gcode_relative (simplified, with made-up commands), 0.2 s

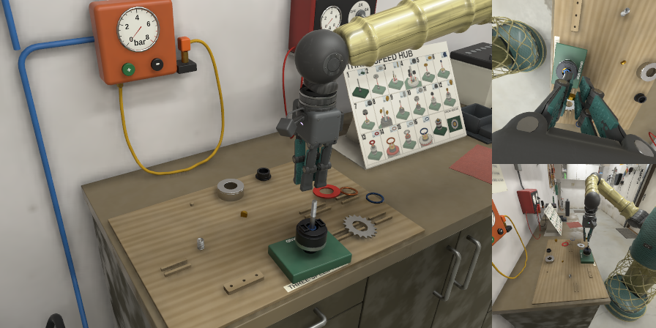R 611 -203 196, 0 0 -100, 87 -49 0, 14. Camera 251 449 654, 53 -68 -51, -78 -62 1

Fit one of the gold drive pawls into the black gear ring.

G91 G1 X-10.5 Y5.3 Z-14.0 A-0.3 B0.0 C3.0 S0.1
